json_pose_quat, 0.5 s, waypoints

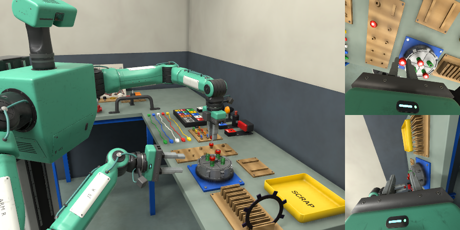R 534 5 146, 85 50 -16, -14 -8 -99, 40. L 611 283 138, -1 0 -100, 64 -77 -1, 21. Base. Camera 714 -750 585, -25 91 -33, 97 26 0
{"right": {"position": [0.534, 0.005, 0.146], "rotation": [0.562, -0.663, 0.377, -0.321], "gripper": 0.040}, "left": {"position": [0.611, 0.283, 0.138], "rotation": [0.003, -0.941, -0.339, 0.003], "gripper": 0.021}, "base": [0.000, 0.000, 0.000]}

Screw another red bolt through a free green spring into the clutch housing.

{"right": {"position": [0.535, 0.005, 0.147], "rotation": [0.562, -0.662, 0.377, -0.321]}, "left": {"position": [0.663, 0.192, 0.133], "rotation": [0.001, -0.676, -0.736, -0.001], "gripper": 0.015}}
